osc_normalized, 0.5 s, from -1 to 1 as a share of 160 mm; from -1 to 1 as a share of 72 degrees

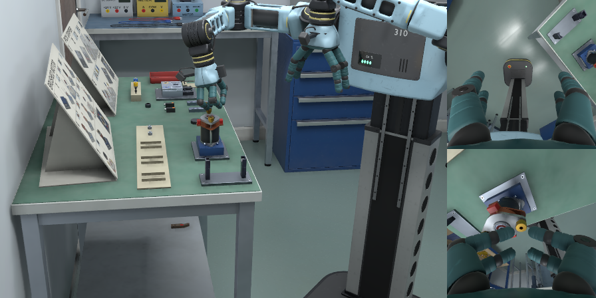R 379 -374 116, -10 24 -97, -93 -37 0, 17, tips 18 -16 109, 19 16 109, -19 16 109, -19 -17 109. L 408 -52 273, 0 0 -100, 0 -100 0, 112, tips 19 66 131, 19 -66 131, -19 -66 131, -19 66 131. Base. Camera 1591 556 657, -74 -55 -40, -60 80 2

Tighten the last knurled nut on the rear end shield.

[-0.053, -0.126, -0.002, 0.002, -0.001, 0.824, 0.70, 0.000, 0.000, 0.000, 0.000, 0.000, 0.000, 0.000, 0.000, 0.000, 0.000, 0.000, 0.000, 0.000, 0.000, 0.000, 0.000, 0.000, 0.000, -1.00, 0.000, 0.000, 0.000, 0.000, 0.000, 0.000, 0.000, 0.000, 0.000, 0.000, 0.000, 0.000, 0.000, 0.000, 0.000]
